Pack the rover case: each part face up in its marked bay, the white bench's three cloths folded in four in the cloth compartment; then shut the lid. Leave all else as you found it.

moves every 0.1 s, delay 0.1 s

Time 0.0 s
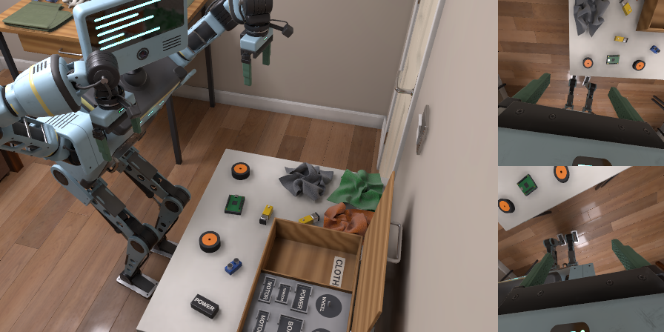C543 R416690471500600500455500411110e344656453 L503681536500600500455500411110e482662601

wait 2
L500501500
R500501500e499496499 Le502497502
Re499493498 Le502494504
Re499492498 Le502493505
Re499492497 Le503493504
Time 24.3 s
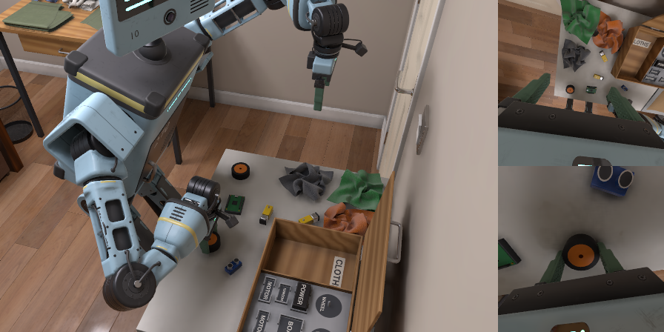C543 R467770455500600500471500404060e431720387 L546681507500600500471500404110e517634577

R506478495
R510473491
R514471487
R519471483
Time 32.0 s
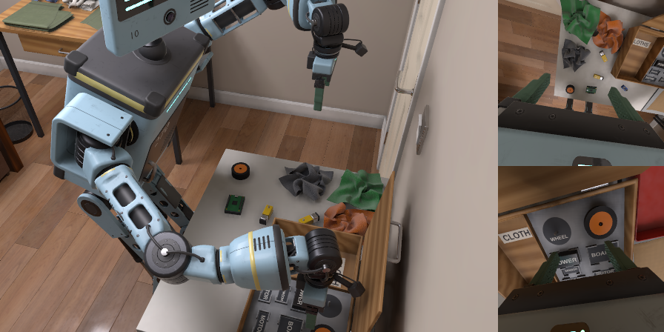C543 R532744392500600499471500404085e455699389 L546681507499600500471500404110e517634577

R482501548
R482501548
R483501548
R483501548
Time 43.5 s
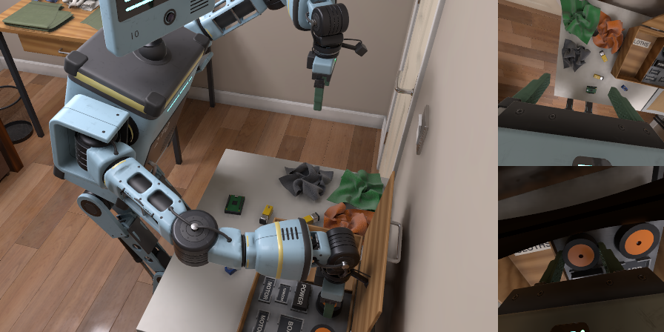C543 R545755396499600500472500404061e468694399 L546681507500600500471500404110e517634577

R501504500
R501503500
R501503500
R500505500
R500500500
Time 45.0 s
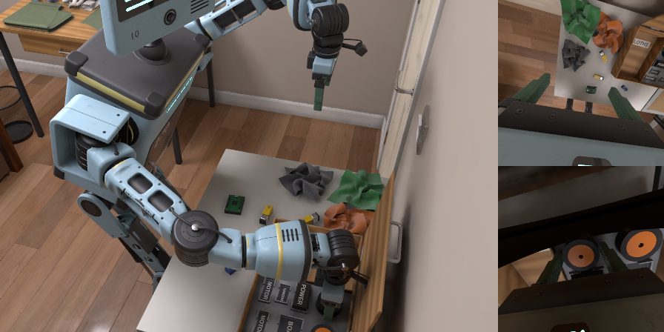C543 R545756396500600500472500404068e469694399 L546681507500600500471500404110e517634577

hold
R500496500
R500491500
R499484501
R498479503500499500500
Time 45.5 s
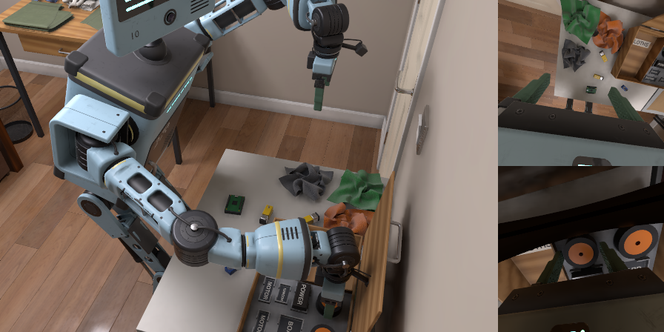C543 R545752396500600500471500404068e468693398 L546681507500600500471500404110e517634577

R495479508500496500500
R491483515500493500508
R485490523500490500500
R482495529500487500500
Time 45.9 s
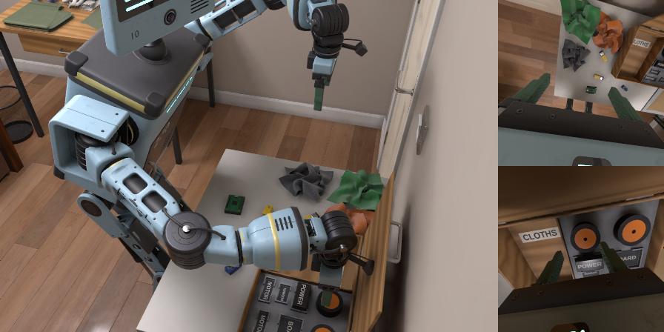C543 R542745401500600500479500402075e466691395 L546681507500600500471500404110e517634577

R479499532501485501500
R479501534501484501500e490501492
R478502534500484500500
R479500534500484500500
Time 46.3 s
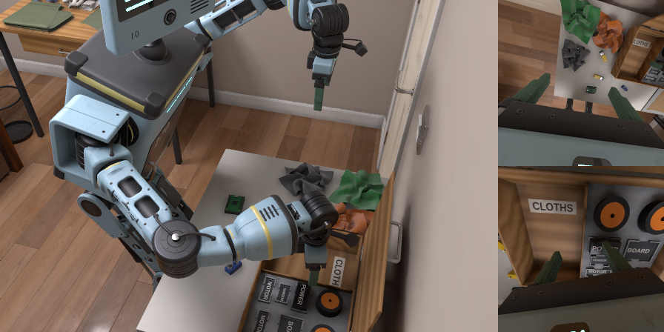C543 R532744417501600499505499400076e459692390 L546681507499600500471500404110e517634577

R478501534501484501500
R478501534501484501500
R479501534500484500500
R479501534500484500500
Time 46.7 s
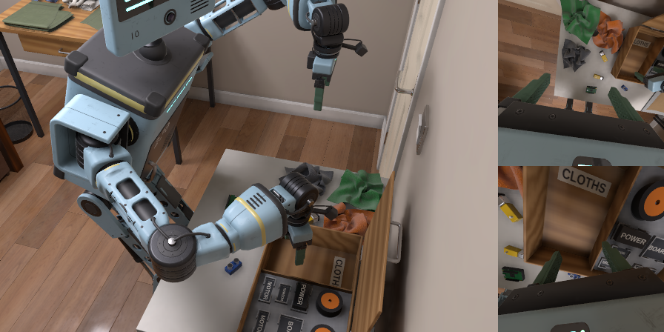C543 R523745432501600499529499404076e458693389 L546681507500600500471500404110e517634577

R478501534501484501500
R478500535501484501500e505500504
R479500534500485500500
R479500534500485500500
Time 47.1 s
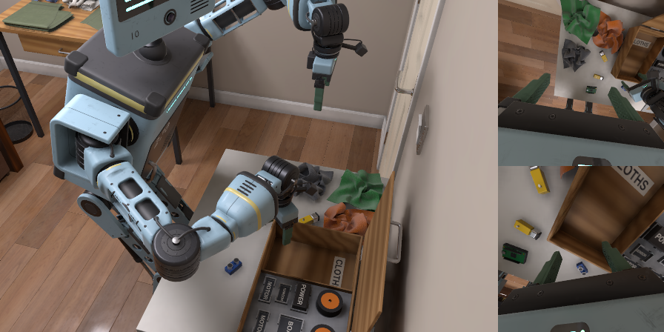C543 R513745447501600499552499414076e460694391 L546681507500600500471500404110e517634577

R478501534500484501500
R479502533500484501500
R480503532501484500500
R481505530501484500500
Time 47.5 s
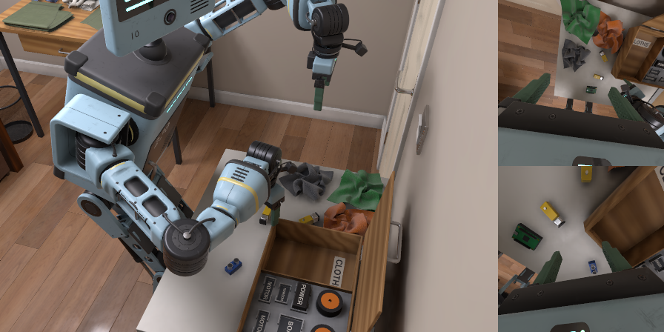C543 R504746462500600500571499430076e465697396 L546681507500600500471500404110e517634577

R482507529500484500500
R482508528500484500500
R482508528500484500500
R482508528500485500500e512504517
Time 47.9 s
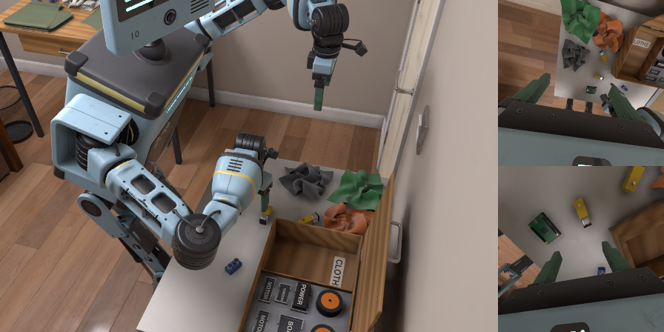C543 R496749475501600500586499449076e470700402 L546681507500600500471500404110e517634577

R482509527500485501500
R483509527500485501500
R484511525501486500500
R486513521501488500500
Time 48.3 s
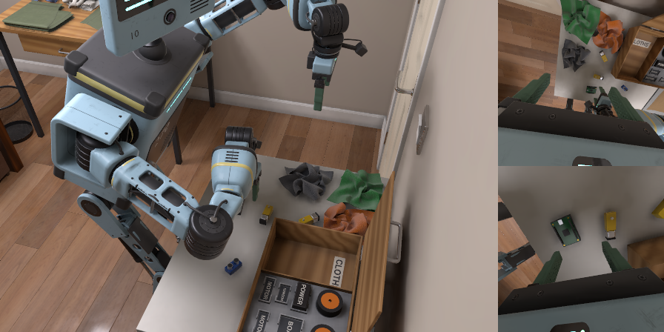C543 R489753485500600499595500468076e474702409 L546681507500600500471500404110e517634577

R489515516500492500500
R493516511500496500500
R496513507
R497509503
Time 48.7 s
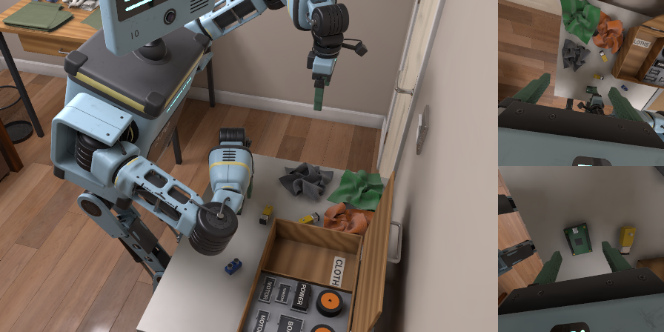C543 R485760492500600500597500478076e476707416 L546681507500600500471500404110e517634577

hold
R500501500
hold
hold
R500507500500499500490
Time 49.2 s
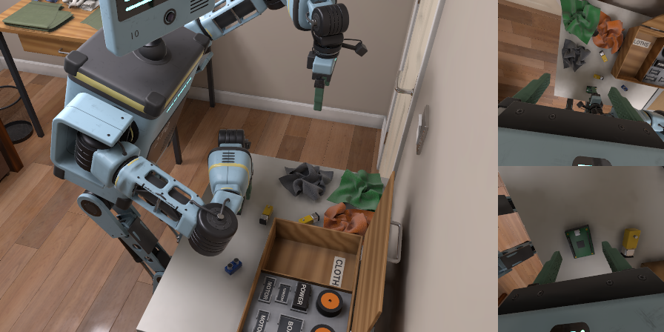C543 R485761492500600500597500478076e475707416 L546681507500600500471500404110e517634577

R500515500500498500500
R500522500
R500525500500499500500
R500520499
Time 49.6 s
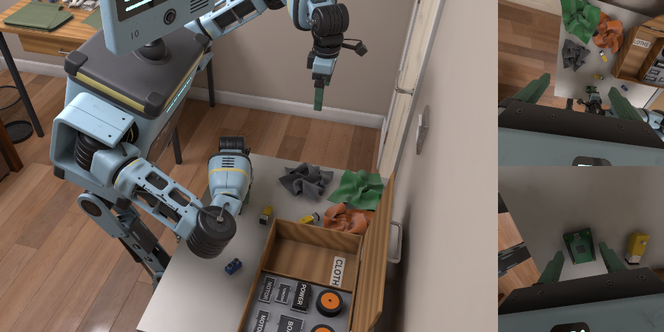C543 R485770492500600500598500480066e474712416 L546681507500600500471500404110e517634577

R499511500
R500505500
hold
hold
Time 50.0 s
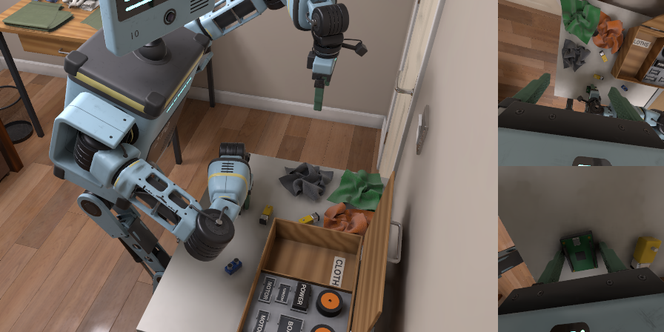C543 R485773492500600500598500480066e473713416 L546681507500600500471500404110e517634577

hold
R500500500500500500460
R500500500500500500460
R500500500500500500460
R500500500500500500460
R500500500500500500490
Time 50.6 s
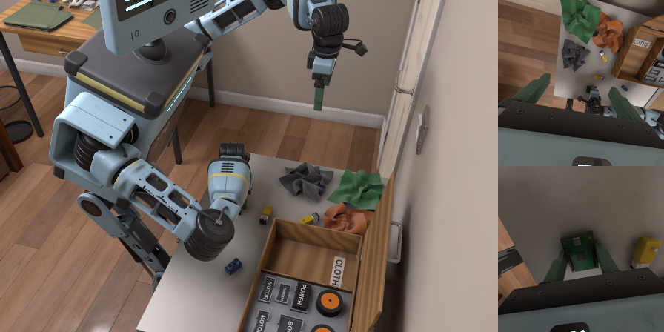C543 R485773492500600500598500480051e473713416 L546681507500600500471500404110e517634577

R500500500500500500490
R500500500500500500490
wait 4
R500496499
R500490498
R501483495
R503477492e504484491
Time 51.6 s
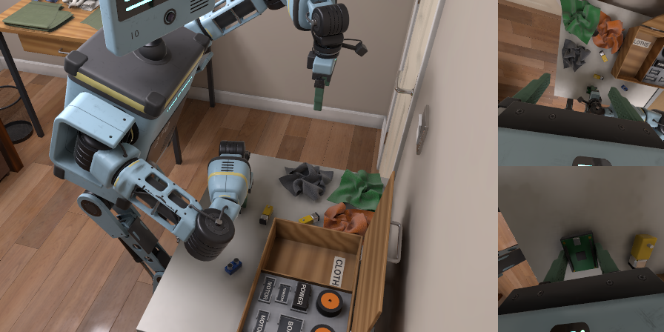C543 R485769491500600500598500480051e473711415 L546681507500600500471500404110e517634577

R505474486
R507474479
R509476472
R511478466
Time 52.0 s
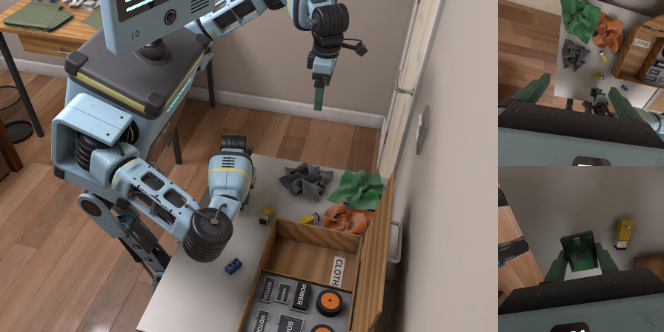C543 R488758482500600500598500480051e472703407 L546681507500600500471500404110e517634577

R512479463
R512479462
R512482461
R513485460
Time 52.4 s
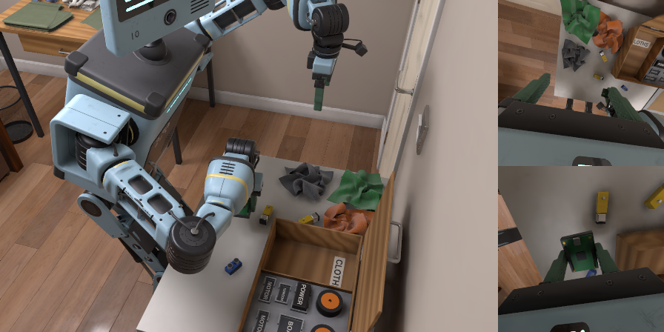C543 R493749465500600500598500480051e463695394 L546681507500600500471500404110e517634577

R514490460500501500500
R514495459
R514498458
R513499457499502499500e478491484
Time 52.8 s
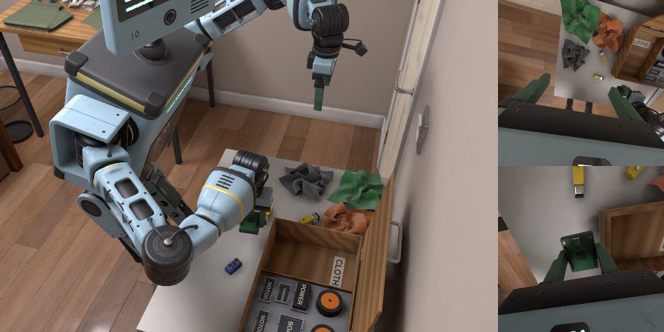C543 R499746447500600500598500479051e453691385 L546681507500600500471500404110e517634577

R513500456e479491486
R514501457500501500500e481494488
R514501457500501500500e484495491
R514500458500502500500
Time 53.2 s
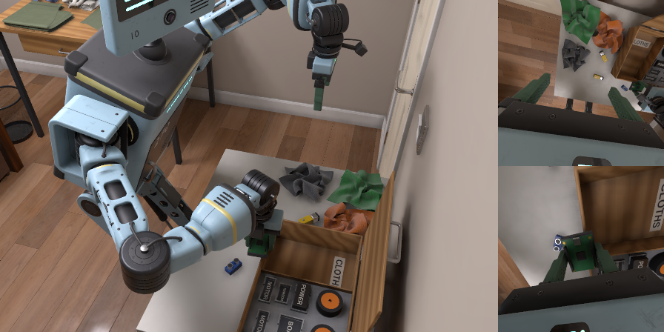C543 R504746428500600500597500477051e444688379 L546681507500600500471500404110e517634577

R514499457
R513501457499501500500
R514500457499502499500
R514500457
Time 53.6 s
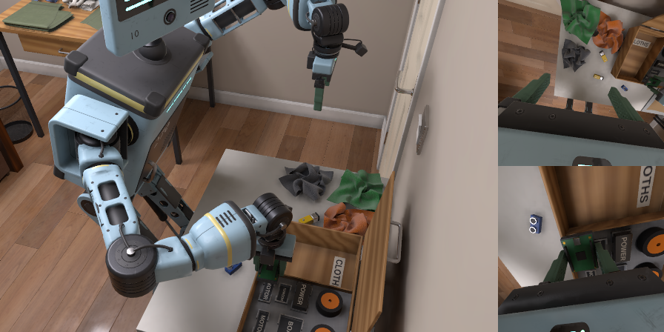C543 R511746409500600500597500475051e440687377 L546681507500600500471500404110e517634577

R513500457500501500500
R513500458500502500500
R513501460
R512503463499501500500e506497502
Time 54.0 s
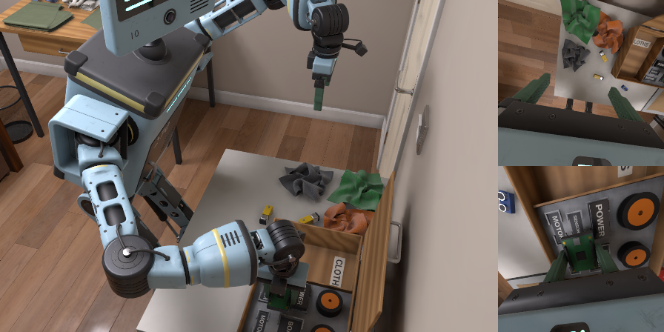C543 R516746390500600501596500472051e440687377 L546681507500600500471500404110e517634577

R509508470
R507512478
R504515487
R502516493
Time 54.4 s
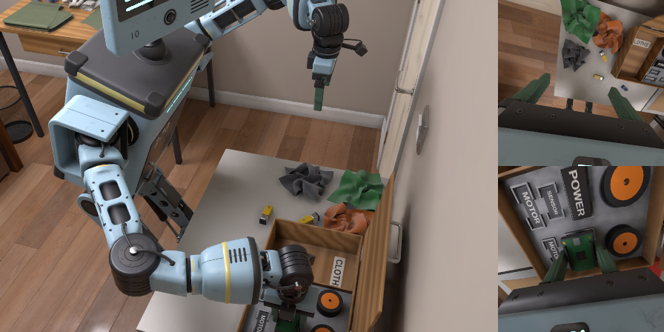C543 R519751380500600501596501472051e442688379 L546681507500600500471500404110e517634577

R500512496
R500507498
R500504499
hold
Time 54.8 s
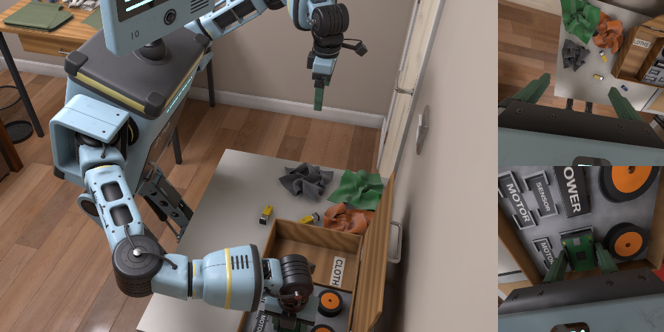C543 R519755379500600500596500472051e443689379 L546681507500600500471500404110e517634577

hold
hold
R500500500500501500500
R499501501
R499501502
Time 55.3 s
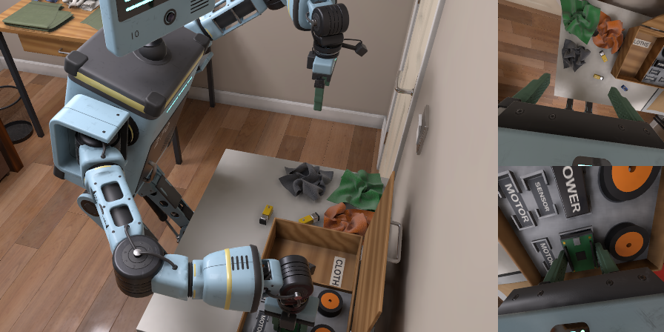C543 R519755379500600500596500471051e443690379 L546681507500600500471500404110e517634577

R499502501
R500502500
R500503500
R500503500
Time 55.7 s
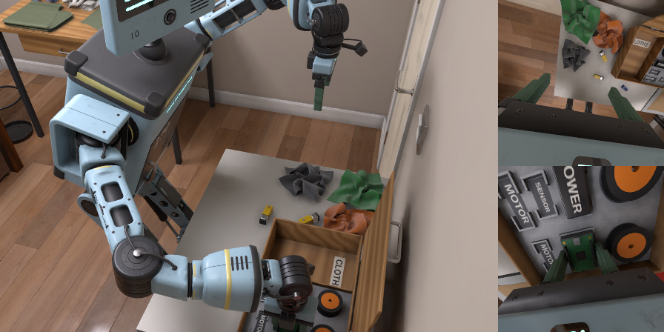C543 R519756379500600500596500471051e443690379 L546681507500600500471500404110e517634577

R500503500
R500503500
R500503500
R500503500
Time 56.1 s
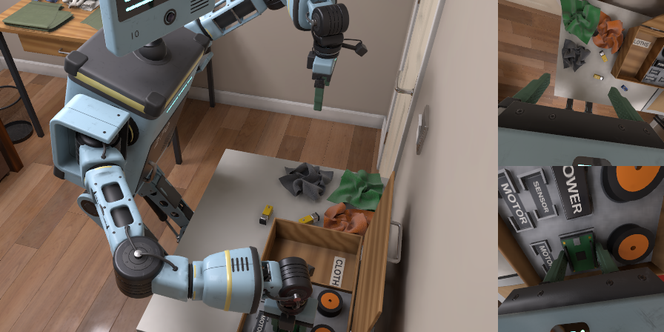C543 R519757379500600500596500471051e443691379 L546681507500600500471500404110e517634577

R500503500
R500503500
R500504500
R500500500
hold
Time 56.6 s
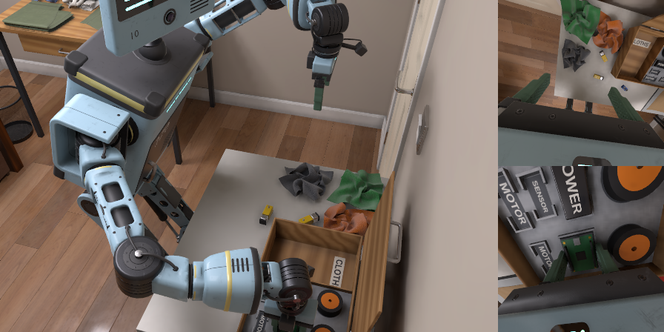C543 R519758379500600501596500471051e443691379 L546681507500600500471500404110e517634577

hold
hold
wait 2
R500500500500500500510
R500500500500500500507
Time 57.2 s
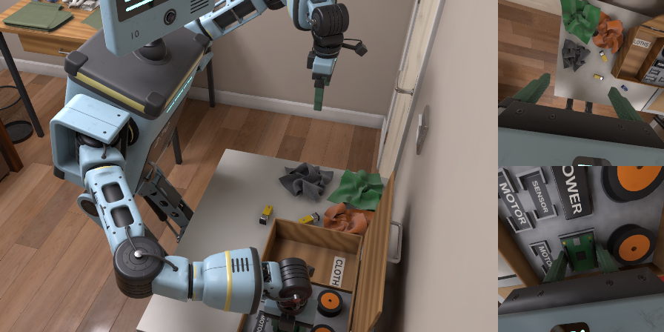C543 R519758379500600500596500471051e443691379 L546681507500600500471500404110e517634577

hold
hold
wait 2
R500496500
R500490500
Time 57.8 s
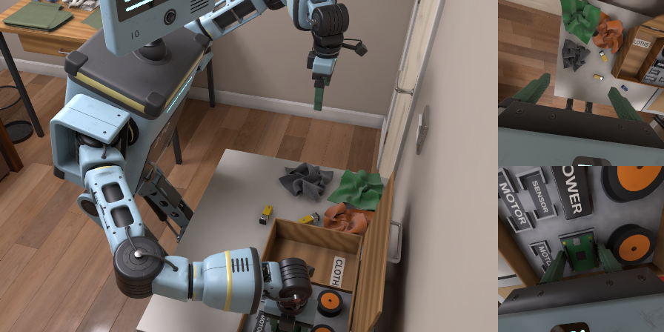C543 R519758379500600500596500471058e443691379 L546681507500600500471500404110e517634577

R500483501
R499477502500501500500
R495477509500503500500
R489483517500505500486
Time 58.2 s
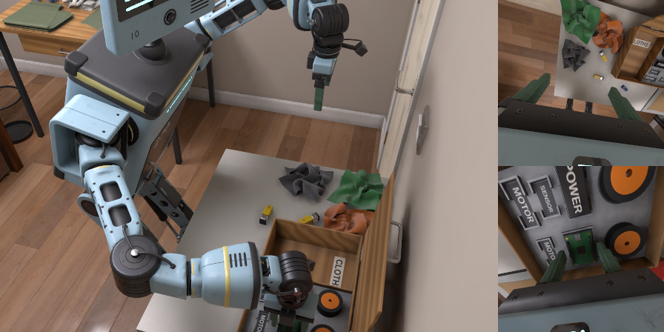C543 R519749380500600500595500470058e441688378 L546681507500600500471500404110e517634577

R483490527500507500500
R477496535500509500500
R474500540500510500500
R474501542501511500500e488499496
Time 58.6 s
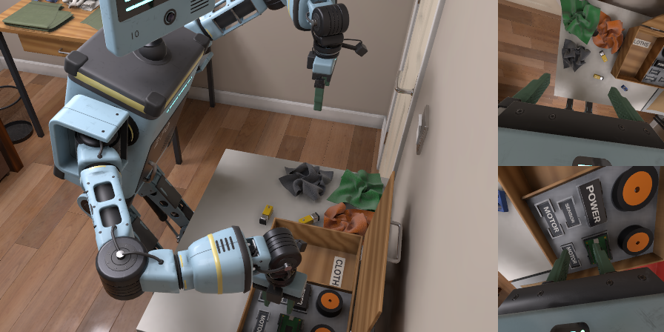C543 R510746393501600500591499459044e434687375 L546681507499600500471500404110e517634577

R474502543501511501500e491499497
R474502542501511501500e494501498
R473503542500511501500e497503499
R474503542500511500500e499504500
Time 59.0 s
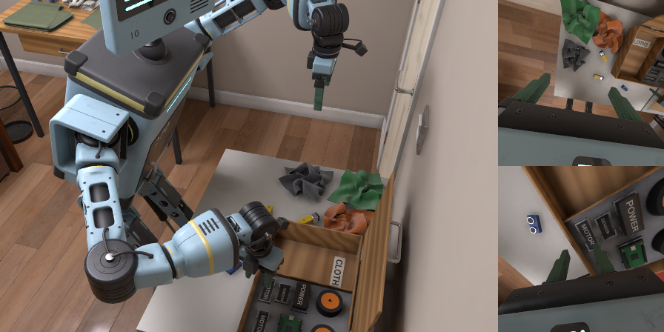C543 R499746412501600500583499444044e431687374 L546681507499600500471500404110e517634577

R476505539501510500500e503504502
R479508534501509501500e505507503
R483515526501507501500e505510503
R488520519500505500500
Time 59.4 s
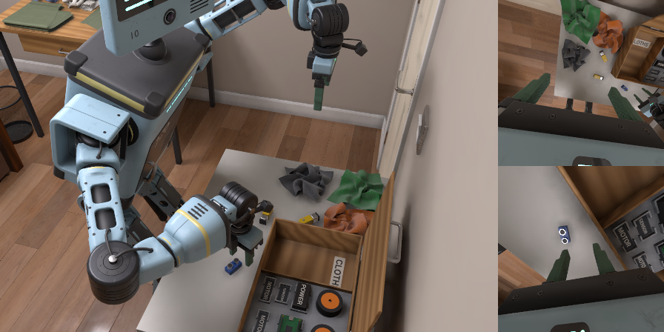C543 R489749428501600499574499433044e433690375 L546681507500600500471500404110e517634577

R491522514500503500500
R494521511501502500500
R495516507
R497510504
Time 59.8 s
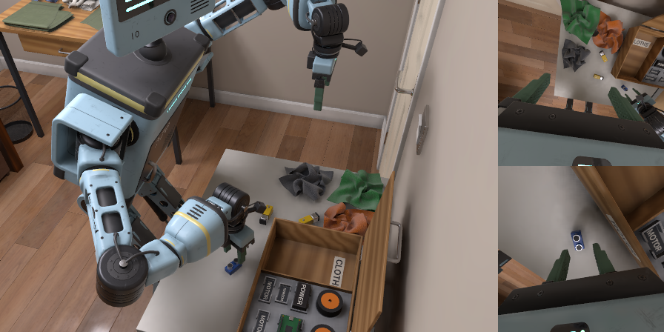C543 R485759434500600500571500429044e434695377 L546681507500600500471500404110e517634577

R499505502
R500502501
hold
hold
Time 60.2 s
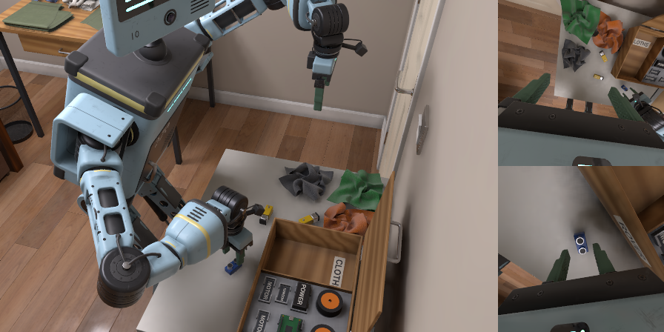C543 R485761434500600500571500429044e434696377 L546681507500600500471500404110e517634577

R500507500500501500494
R500515500
R500523499
R500525499
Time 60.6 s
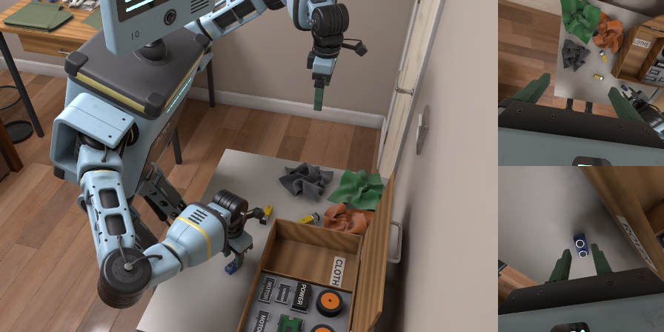C543 R485767434500600500570500429038e434698378 L546681507500600500471500404110e517634577

R499520500
R500512500
R500505500
hold
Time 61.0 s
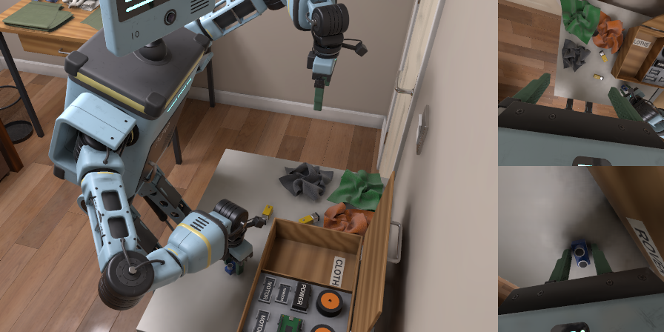C543 R485773434500600500570500429038e434701378 L546681507500600500471500404110e517634577

R500500500
hold
R500500500500500500462
hold
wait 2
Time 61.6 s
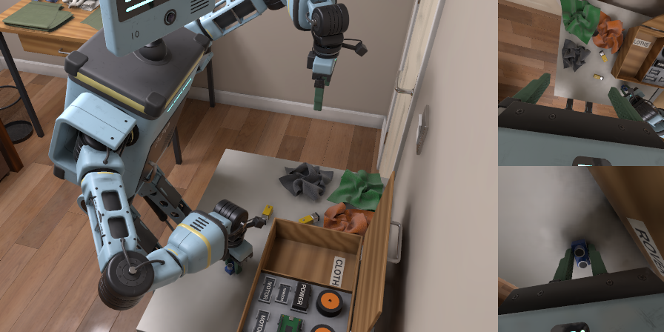C543 R485773434500600500570500429023e434701378 L546681507500600500471500404110e517634577

hold
hold
R500495500
R501489499
R502481499
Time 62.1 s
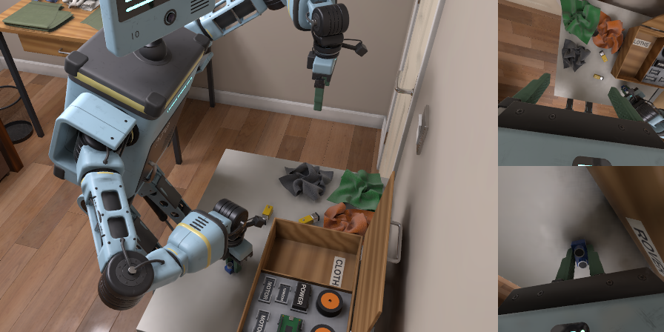C543 R485770434501600500570500429023e434700378 L546681507500600500471500404110e517634577

R501474499e502486497
R501467499
R502464498
R506467496500499501500
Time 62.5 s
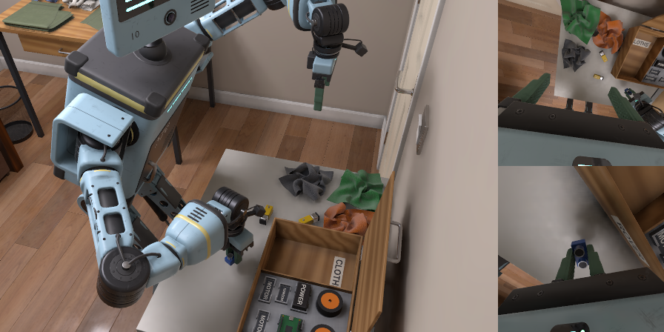C543 R486757434501600500570499429023e434694376 L546681507500600500471500404110e517634577

R509472493500497501500
R516479487500493500500
R522487480499490500500
R528494475499487500500
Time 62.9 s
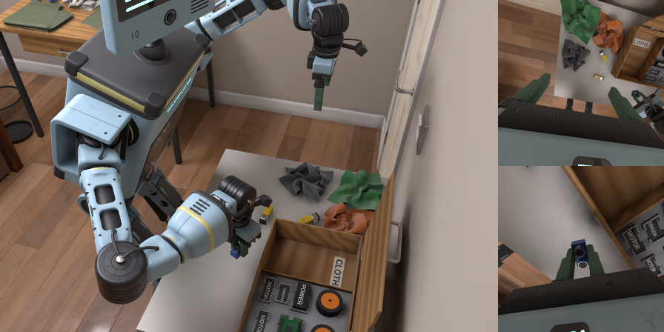C543 R492747428500600500577500436023e435690376 L546681507500600500471500404110e517634577

R531498472500485500500
R532500470500485500500
R532500471499485500500e511495504
R531501472499486499500
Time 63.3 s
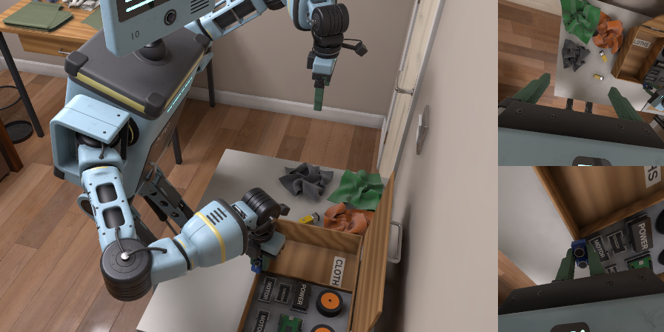C543 R506746415499600500589501455023e439688377 L546681507500600500471500404110e517634577

R528503475500487499500
R522508479500489500500
R516511485499493500500
R509514491499497499500
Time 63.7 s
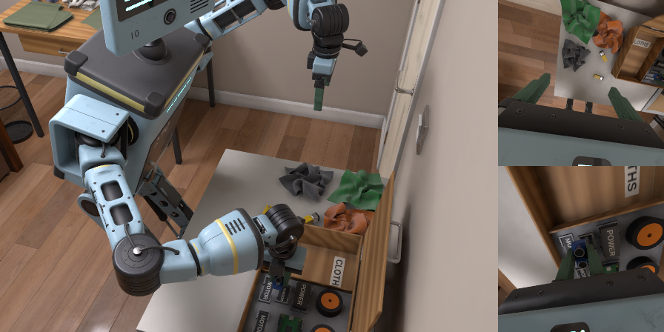C543 R516749406499600500595501470023e444689380 L546681507500600500471500404110e517634577

R504515496
R501512498
R501507499
R501504500
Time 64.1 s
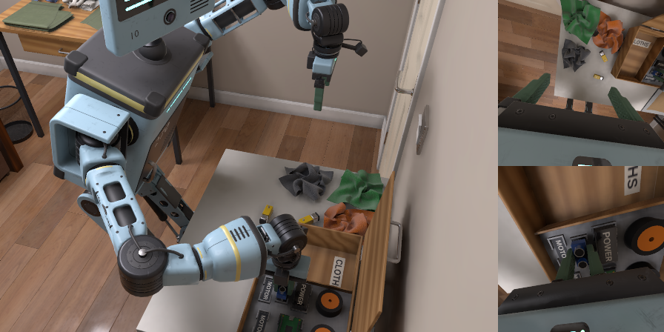C543 R517754405500600499596500470023e445691380 L546681507500600500471500404110e517634577

hold
hold
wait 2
R500502500
R500503500
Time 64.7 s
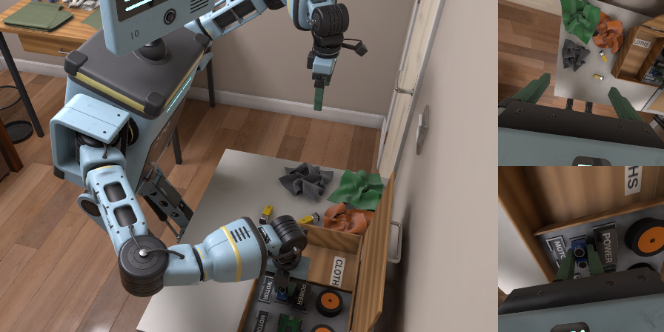C543 R517755405500600499596500470023e445692380 L546681507500600500471500404110e517634577

R500504500
R500503500
R500503500
R500503500500499500500
